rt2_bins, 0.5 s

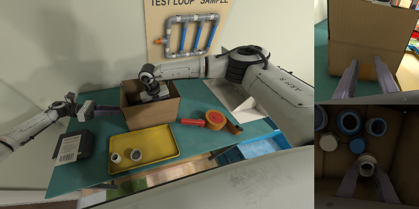R 481 -123 851, -5 -21 -98, 1 -98 21, 32. L 520 101 887, -7 -97 -24, -95 -1 32, 35. Base. Head -14 50. Camera 144 -19 1338, 62 -16 -77, -24 -97 0

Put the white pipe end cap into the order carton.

0 128 128 143 128 128 128 170 128 128 128 128 128 128 185 128 128 128 128 128
